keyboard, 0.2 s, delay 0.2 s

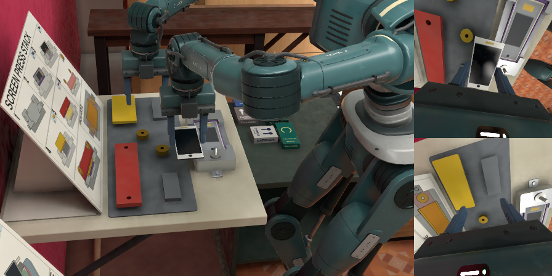R -123 688 1167, 0 100 0, 99 0 15, 75. L -20 680 991, 2 100 0, 99 -2 15, 55. Base. Camera 759, 2 57 82, 100 -3 0

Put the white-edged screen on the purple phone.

R> a18 w11 k1 L> d16 f8 w30 l1 x10
